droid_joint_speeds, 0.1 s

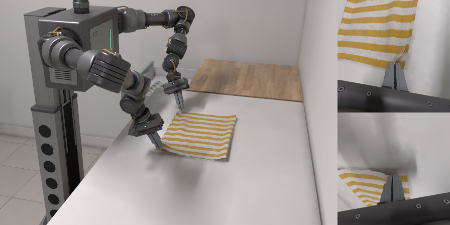R joints 97 40 -126 135 -47 -40 78, 438 -209 874, 40 22 -89, -91 -2 -41, 2. L joints 90 48 -123 134 -27 -36 -122, 428 171 874, 38 -45 -81, -91 -2 -41, 2. Torso joints 733. Base. Camera 823 -1470 1596, -24 88 -41, 96 27 1

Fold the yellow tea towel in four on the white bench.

[-0.08, 0.00, -0.02, 0.04, 0.01, -0.11, 0.01, 0.99, -0.09, 0.01, 0.00, 0.03, 0.05, -0.09, -0.07, 1.00, 0.000, 0.000, 0.000, 0.00]
